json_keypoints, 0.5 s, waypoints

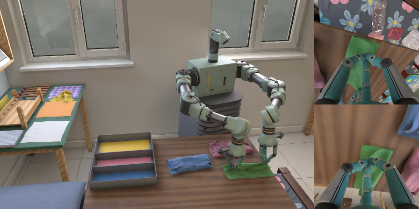R 631 -200 66, 0 0 -100, -85 53 0, 1, tips 0 -5 147, 9 6 146, -8 7 147. L 647 -19 71, 18 -4 -98, 82 55 13, 0, tips 0 7 148, 7 -6 149, -7 -5 149. Base. Camera 1482 -897 973, -84 29 -47, 34 94 -2
{"right": {"points": [630.3, -199.9, 186.1, 639.6, -205.7, 66.2, 621.6, -194.3, 66.1], "thumb": [0.0, -4.7, 146.7], "index": [8.7, 6.2, 146.3], "middle": [-8.1, 6.8, 146.6]}, "left": {"points": [625.7, -14.0, 188.9, 655.8, -13.0, 72.2, 639.0, -24.3, 69.6], "thumb": [0.0, 7.1, 148.3], "index": [7.1, -5.6, 149.0], "middle": [-6.6, -5.5, 148.8]}, "base": [0.0, 0.0, 0.000]}

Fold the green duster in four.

{"right": {"points": [591.5, -198.0, 213.2, 610.8, -213.5, 93.3, 571.8, -183.6, 93.2], "thumb": [0.0, 19.9, 129.7], "index": [-20.4, -11.4, 122.3], "middle": [21.2, -12.2, 121.7]}, "left": {"points": [611.3, -9.5, 216.5, 637.9, -3.9, 98.7, 613.6, -21.0, 96.2], "thumb": [0.0, -8.9, 139.3], "index": [-13.2, 7.7, 135.0], "middle": [12.6, 7.8, 135.1]}}
